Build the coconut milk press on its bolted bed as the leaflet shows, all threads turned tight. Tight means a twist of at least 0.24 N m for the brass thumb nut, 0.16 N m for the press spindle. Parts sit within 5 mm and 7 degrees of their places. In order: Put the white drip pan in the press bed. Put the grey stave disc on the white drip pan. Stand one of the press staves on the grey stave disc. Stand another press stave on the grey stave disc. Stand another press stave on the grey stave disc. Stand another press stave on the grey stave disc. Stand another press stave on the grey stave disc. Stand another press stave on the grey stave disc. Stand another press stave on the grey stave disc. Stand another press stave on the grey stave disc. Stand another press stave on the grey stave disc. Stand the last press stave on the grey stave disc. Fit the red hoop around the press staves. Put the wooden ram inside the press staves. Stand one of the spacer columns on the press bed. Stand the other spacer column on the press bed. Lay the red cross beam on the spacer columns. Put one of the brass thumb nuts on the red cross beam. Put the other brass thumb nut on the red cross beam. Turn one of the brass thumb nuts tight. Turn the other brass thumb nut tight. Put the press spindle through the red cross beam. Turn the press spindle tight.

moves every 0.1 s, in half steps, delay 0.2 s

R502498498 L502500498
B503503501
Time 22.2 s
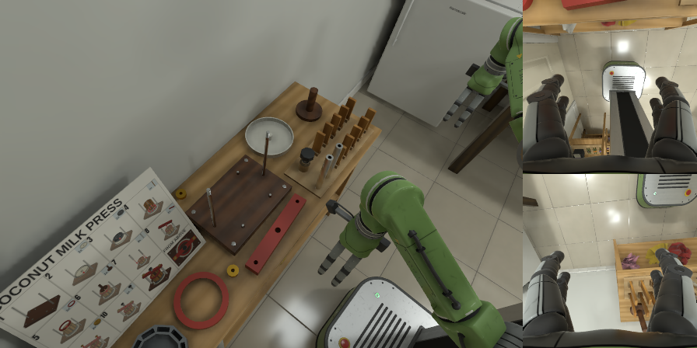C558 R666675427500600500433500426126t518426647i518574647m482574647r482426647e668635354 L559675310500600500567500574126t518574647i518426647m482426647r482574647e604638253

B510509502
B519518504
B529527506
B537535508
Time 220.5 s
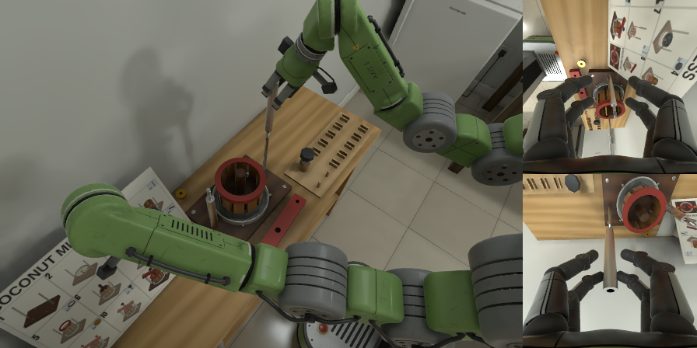C558 R517632388473594521438500421031t518477647i518523647m482516645r482485645e593620360 L458658308508596526420490560050t519533647i518467646m482468647r482533646e527620279

hold
R504500499
R502502500498500498500
R502504500
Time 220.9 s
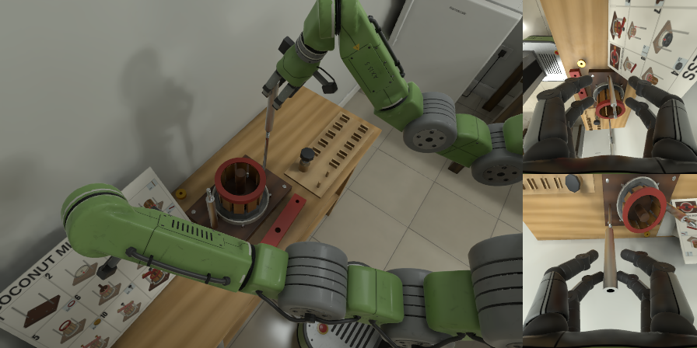C558 R518632389473594521438500421031t518477647i518523647m482516645r482485645e594621360 L458658308508596526420490560050t519533647i518467646m482468647r482533646e527620279

R504502499e502494502 Le496502501
R504502499e504496499
R504502499e502496500 Le496502501
R504504499e502498502 Le496504501
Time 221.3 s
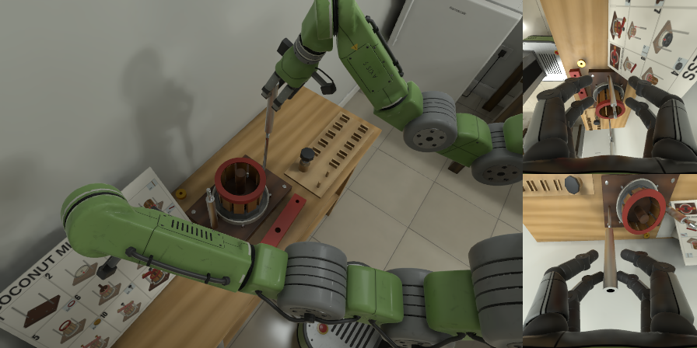C558 R517633388474594520438500421031t518477647i518523647m482516645r482485645e594620360 L458659309508596526420490560050t519533647i518467646m482468647r482533646e527620279

R504504499e502498502 Le496504501
R504506501e502500502 Le496504501
R504506499
R504506499
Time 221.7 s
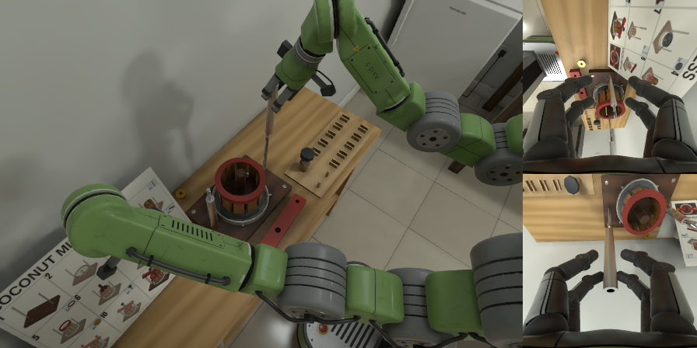C558 R517634388474594520438500421031t518477647i518523647m482516645r482485645e595620359 L458659308508596526420490560050t519533647i518467646m482468647r482533646e527620279

hold
R502504502
R502504502498500498500
hold
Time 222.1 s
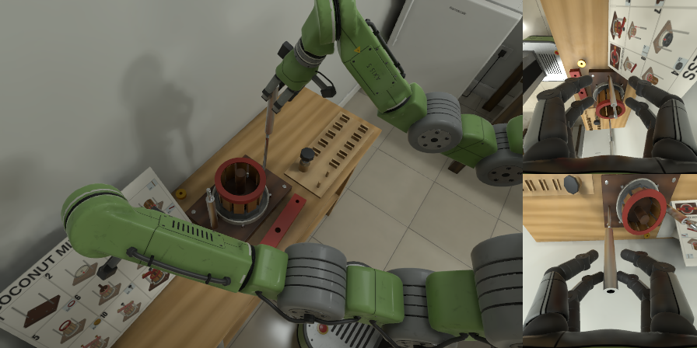C558 R517634388473594521438500421031t518477647i518523647m482516645r482485644e595620359 L459658308508596527420490560050t519533647i518467646m482468647r482533646e527621279

hold
R504516499 Le498494500
R504538499
R504562499
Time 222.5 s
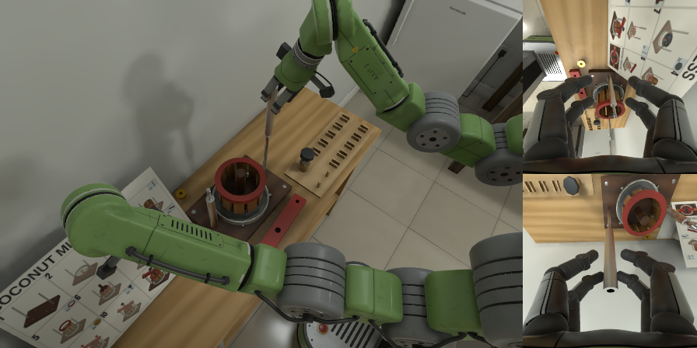C558 R517635388474595520438499421031t518477647i518523647m482516645r482485644e595620359 L458659309508596526420490560050t519533647i518467646m482468647r482533646e527621279

R504572501
R504582501
R502584502
R504584501
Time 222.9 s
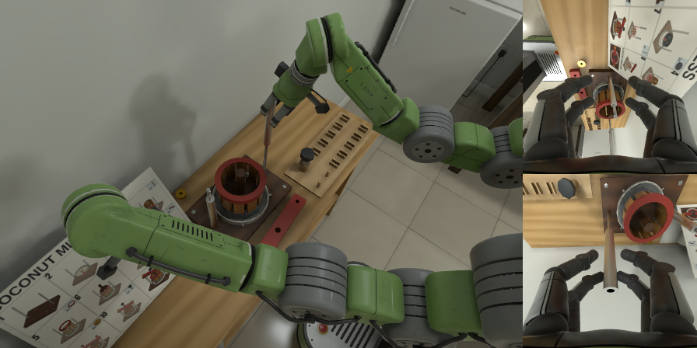C558 R517649388474595520438499421031t518477647i518523647m482516645r482485644e597629359 L458658308508596527420490560050t519533647i518467646m482468647r482533646e527620279

R504582501
R504582499e519546494
R504582499e521538494
R504582499500500502500
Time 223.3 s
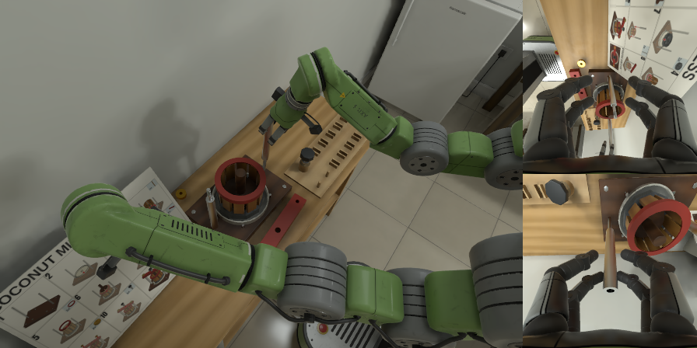C558 R517667388474595520438500421031t518477647i518523647m482516645r482485644e600640358 L458658308508596527420490560050t519533647i518467646m482468647r482533646e527620279

R504576501
R504562501
R504544501
R504528499
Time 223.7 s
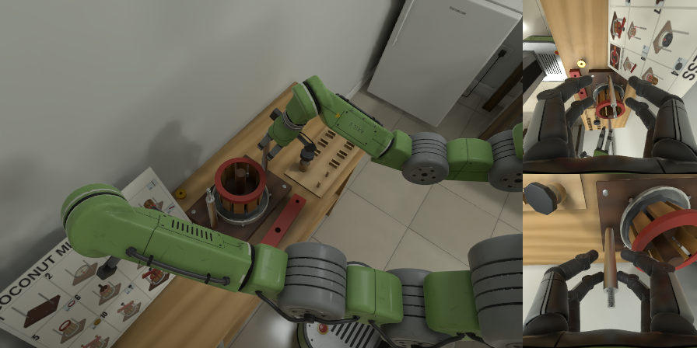C558 R517683388474595520438499421031t518477647i518523647m482516645r482485644e604648357 L458659308508596526420490560050t519533647i518467646m482468647r482533646e527620279

R504518499
R504510499
hold
hold
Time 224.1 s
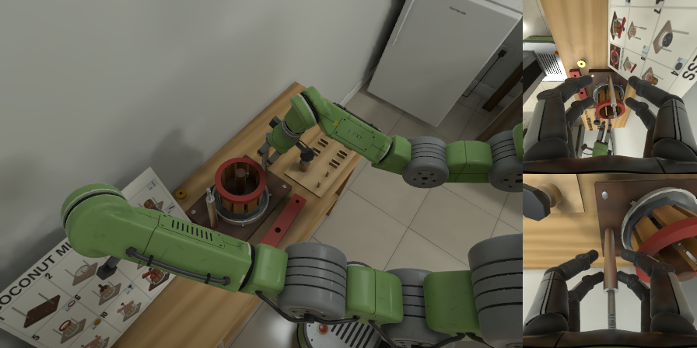C558 R517689388473594520438499421031t518477647i518523647m482516645r482485644e606652357 L458658308508596526420490560050t519533647i518467646m482468647r482533646e527620279

hold
Rm500510500r500491500
Rm500509499r500492498
Rm500508498
R502500502m500507500r500492500
Rm500502502r500496503
